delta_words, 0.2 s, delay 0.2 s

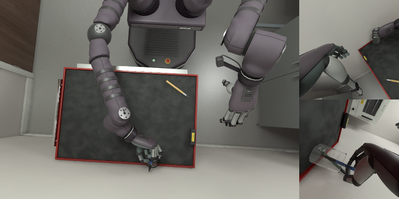R 2 895 -194, 19 31 -93, 98 -4 18, 0, tips 16 30 121, 17 51 123, 7 37 68, -9 36 59, -22 34 53. L 253 697 59, 0 100 0, 6 0 100, 114, tips 15 24 137, 21 -109 141, 4 -109 140, -13 -110 136, -28 -111 118. Camera 1011, -1 100 9, 100 1 0

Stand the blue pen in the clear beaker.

R down 11 away 2 tipaway 0 open 1t500504499i501497498m500499501r500499500l500500500 L right 0
